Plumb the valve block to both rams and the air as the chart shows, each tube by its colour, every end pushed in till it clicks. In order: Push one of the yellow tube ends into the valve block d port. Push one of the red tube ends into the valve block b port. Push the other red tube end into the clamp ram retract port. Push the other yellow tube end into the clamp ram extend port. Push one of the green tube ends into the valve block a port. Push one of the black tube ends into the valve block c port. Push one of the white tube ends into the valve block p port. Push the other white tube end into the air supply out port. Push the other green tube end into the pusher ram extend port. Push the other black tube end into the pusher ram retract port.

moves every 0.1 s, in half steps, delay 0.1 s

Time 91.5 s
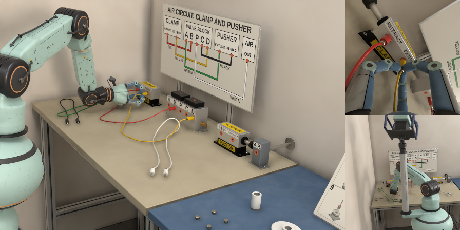C520 R472656743585511551550451429008t500488632i510506632m489506633e412570673

R519500510m525486476
R519500510
hold
hold
R512500505
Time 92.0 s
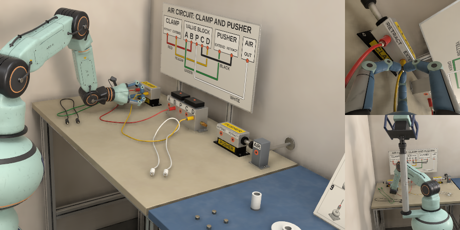C520 R473656743585511551550451429008t500488632i510506632m489506632e412570673

R506500503
R500500498
R496500496
R496500496
R496500498500500498500t500520484i475486475m525486474
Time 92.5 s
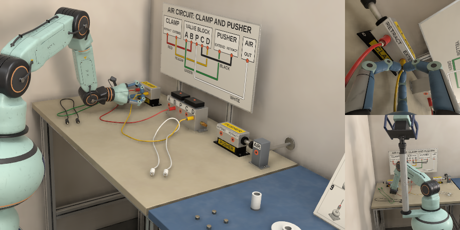C520 R473656743585511551550451428007t500488633i509505633m489506633e412569673

hold
R498500498
hold
Rt500514488i482489482m519489481
R500500500t500502496i495497494m506497493
Rt500493500i506504499m495503498
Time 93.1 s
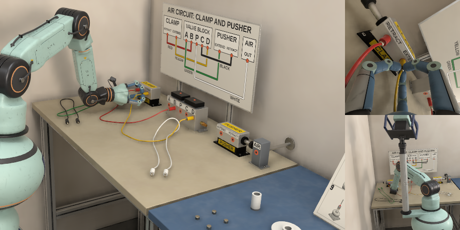C520 R472656743585510551549451428007t500488633i509505633m489506634e412570673

R498500498t500492500i508505500m494504499
R494498497t500492501i509506501m493505501
R492494497500500502500t500497500i505503501m496503501
R490488495497500506500
R489478493493500509500
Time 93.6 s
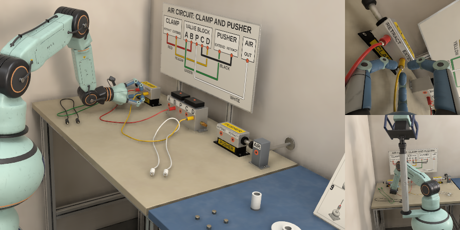C520 R471655742585512551550451429024t500480633i517510633m483510633e412569673

R485468488490502517500
R481460488486502521500t500498500i502501500m498501500
R469458491480500516500
R458462498475500511500
R457472508471502511500
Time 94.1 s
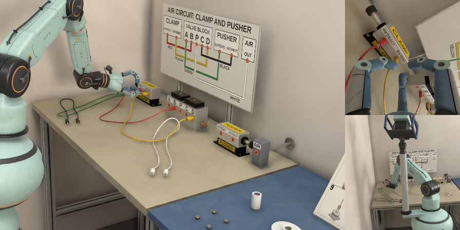C520 R465646740582530548556449435027t500478633i519511633m481511633e408553668

R460480518470502515500
R463486524472500519500
R465490526474496521500
R467494529475492524500
R469498531479490526500
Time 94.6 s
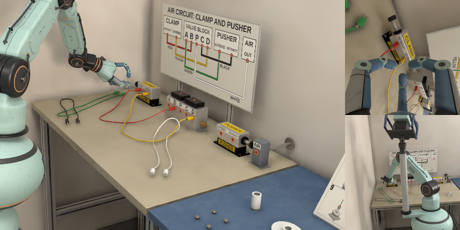C520 R455642745576553538565443450028t500478633i519511633m481511633e401543664

R470502533483486526500
R472506533485482527500
R476508534489480527500
R478512538495478528500
R480520540499476526500
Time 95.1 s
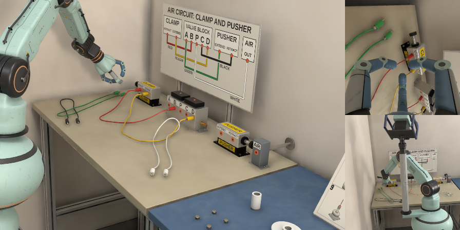C520 R446644754554574539584455469028t500478633i519511633m481511633e401541663

R483528542502474522500
R491542543504478517500
R498550540505484513500
R501536526
hold
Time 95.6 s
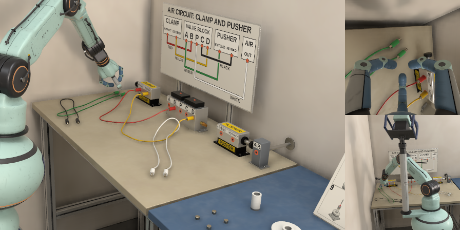C520 R442654765534581548594470484028t500478633i519511633m481511633e405549666

R500500500500498500500
hold
hold
R507514507
R514526516500502500500
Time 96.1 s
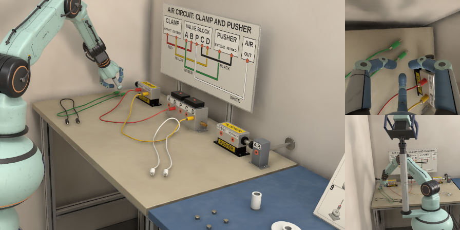C520 R443655766533581549594470485028t500478633i519511633m481511633e406551667

R518534520
R518530518
R515528514
R509526509
R505522507
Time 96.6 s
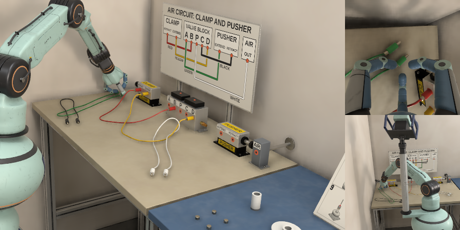C520 R447663770533581548594470485028t500478633i519511633m481511633e408560671

R502516504
R501510506
R501504508
R499500506
hold
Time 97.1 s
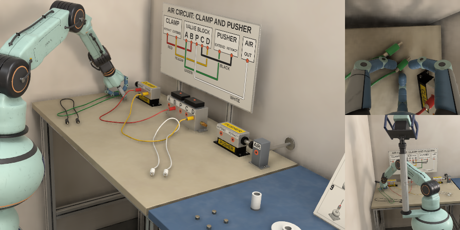C520 R447666772533581548594470485028t500478633i519511633m481511633e409564673

hold
hold
Rt500506500i496497500m504497500
R500500502
R500502502i495498500m504498500
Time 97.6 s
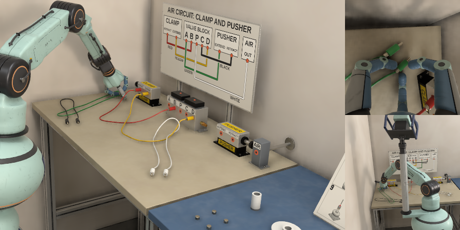C520 R447666772533581548594470485024t500481633i518510633m482510633e408564673

R500506502t500504500i495498500m505498500
R500508500t500504500i495498500m505498500
R502508500i496497500m504497500
R502510498t500499500i495497500m499500500
R502512498t500500499i499499499m501498499
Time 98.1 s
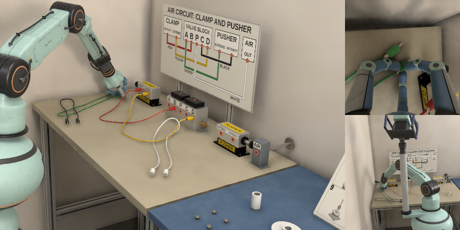C520 R447667772533581549594471484012t500486633i512507633m488508633e408565673

Rt500503498i496498497m504497497
Rt500504498i495498497m505496497
R502514500
hold
R502510500t500504498m505495497
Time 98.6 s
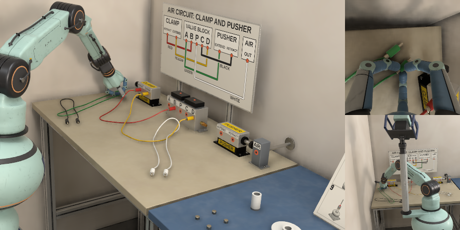C520 R447667772533581549594471484011t500486632i511506631m488508633e408565673

R502508498
R502502498
R502496500t500505497i497498499m506494495
R502484500
R500474500i499499500
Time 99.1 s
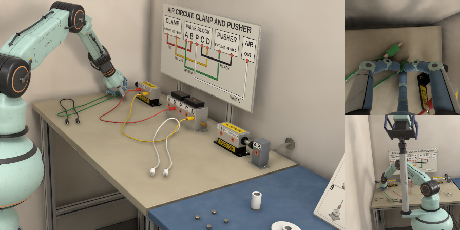C520 R447666772533581548594471484009t500486633i509505631m488508633e408564673

R500462500
R500456500
R500470500
hold
R500500500
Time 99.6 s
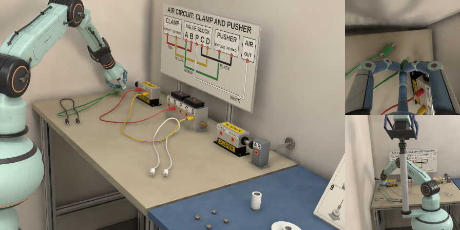C520 R447658772533581549594470485009t500486633i508505631m489508633e408559671

Ri500500501m505493495
R500496498
R503472490
R506444477502502498500
R515432453500506496500t500504497i498499498
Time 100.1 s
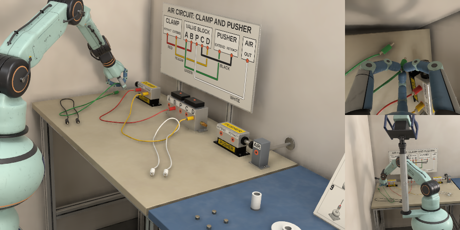C520 R448654771534581549594470484008t500487632i510506632m489506632e408557670

R523438430499512494500
R529452417497516492500i497498498
R532466411495518489500t500505497i496498498m506495495
R534478407497518488500t500505496i496497497m507494494
R538486403499520486500
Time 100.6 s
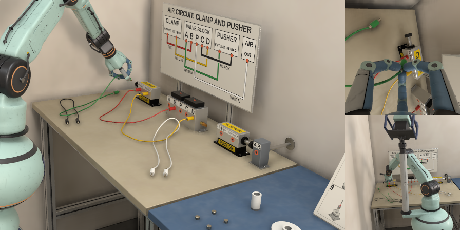C520 R455640751545578543589463473008t500487632i510506632m489506632e407539658

R540494404501518486500
R542500406503516486500
R544506408507516489500
R546512410509516491500
R547518412511514495500t500504498i498499499m505496497
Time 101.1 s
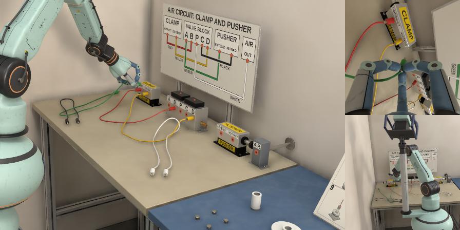C520 R467639725560570539579455459008t500487632i510505632m489506632e409529648

R553524413512514497500
R559532422514514499500
R564540430514514501500m505497496
R561546454510512503500
R559550474506510503500
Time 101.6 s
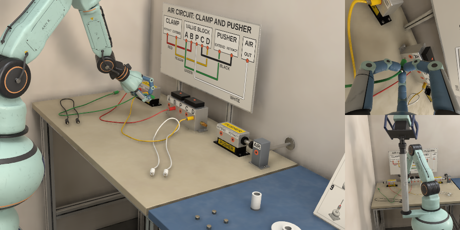C520 R483647705565565539573461444008t500487632i510505632m489506632e418530642

R545544493504508496500
R532534503505506492500
R515518506505502494500t500504497i497497497
Ri498498498
Rt500504498i495497496m506497497
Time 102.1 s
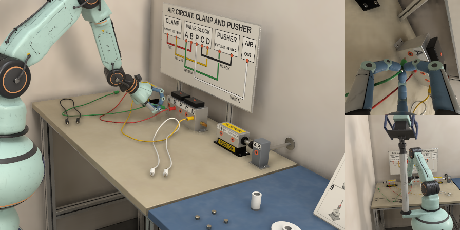C520 R492656704569562539569461439008t500487632i510505632m489506632e427539646

hold
R500500500500500496500
R500502500507498487500
R498504500513496475500
R496504500515494471500
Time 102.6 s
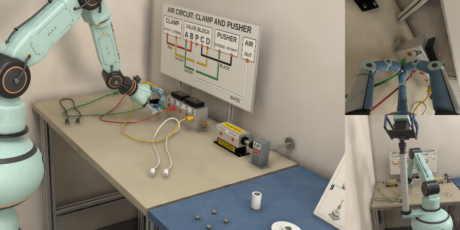C520 R492656704572555542567459438008t500487632i510505632m489506633e427540647

R496504500517494470500
R496504498519494468500t500506497i493497496m507496495
R496504498517494468500t500506496i492496495m508496494
R498504500517494468500
R498504500517494472500t500507496m509495494
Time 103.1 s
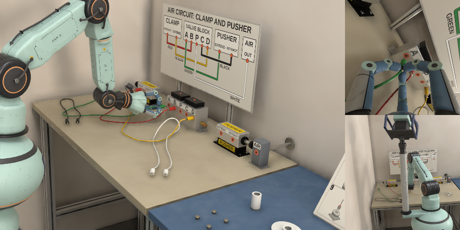C520 R491656704581526552558452435008t500488633i510505632m489506633e431552653

R498502500510496481500
hold
Rt500506496i493496495m508496494
Rt500505497i494496496m507496495
R502500500
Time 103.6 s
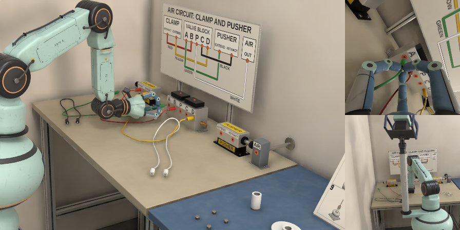C520 R491656704582514555554450433008t500488633i510506632m489506633e434560656

R506500503502502502500
R509500507501506506500
R509500507
R508500503
R508502501
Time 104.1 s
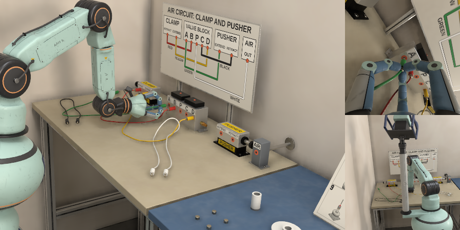C520 R493656705583516553554451431008t500488633i510505632m489506633e433560656

hold
R506500503
R506500503
R506500503
Rt500506496i493496495m508495494
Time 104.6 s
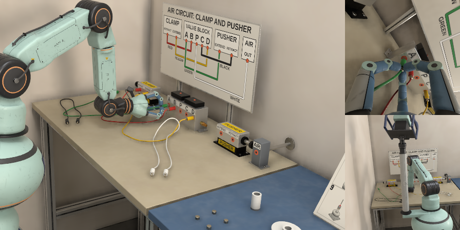C520 R494656705583516553554451431008t500488633i510505632m489506633e434560656

Ri492495495m509495494
Rt500507495i492495494m509495493
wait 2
R506500503t500510493i488493491m513493490
R510500505t500511493i487492490m514492489
R512498505498500502500
R513498507
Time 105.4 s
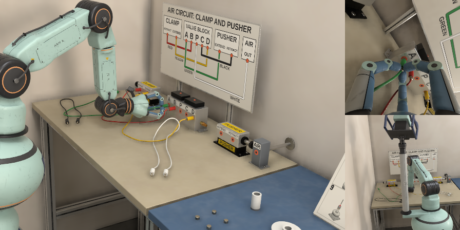C520 R494656706583516553554451431007t500488633i510505632m489506633e434560656

R512500505
R510500505
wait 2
R512500505t500516488i481489483m520489482
R513500507t500519484i477487477m524486475
R517500510t500520484m525486475
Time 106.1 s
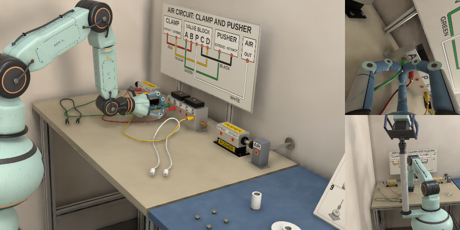C520 R495656706583517553554451431007t500488633i509505632m489506633e434560655

R519498510
R523498512
R525498513
R521500510
R519500510
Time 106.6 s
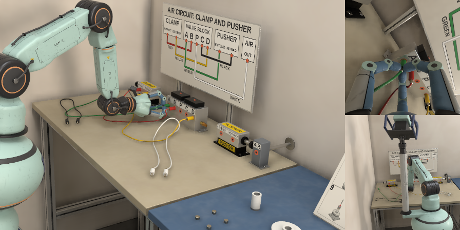C520 R496656707583518553554451432008t500488633i510506631m489506633e434560655

R514500505
R506500503
R500500498
R496500496
hold
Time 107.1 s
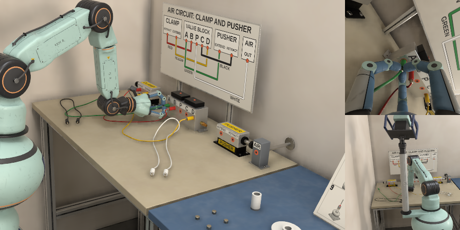C520 R496656707583517553554451431007t500488633i509505632m489506633e434560655

Rt500520483i476486476m525486474
R498500496
hold
Ri476486476
R500500498t500514488i482490484m519489482
Rt500502496i496497495m506497493
Rt500493500i506504500m495503499
Rt500492500i508505500m493504499
R496498498t500492500i509506501m492505500
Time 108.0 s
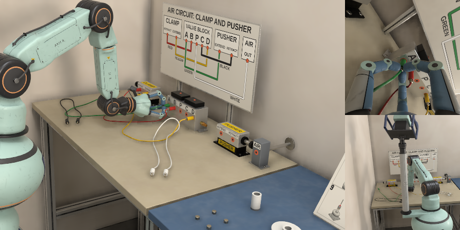C520 R496656707583517553554451431011t500485633i511506631m489506632e434560655

R494494497t500497500i505503501m493505501
R491488493498500504500i501501501
R487480491495500510500t500501500
R485466490490500517500
R481460488484500520500t500498500i502501500m498502500
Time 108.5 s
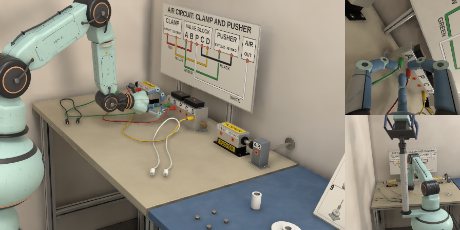C520 R494653705582523553556452433025t500480633i517510633m480511633e433555654

R471464487478494514500m499501500
R465472486473486507500m501500500
R467482490470482503500m502499500
R471486493468480499500
R472490495468478499500
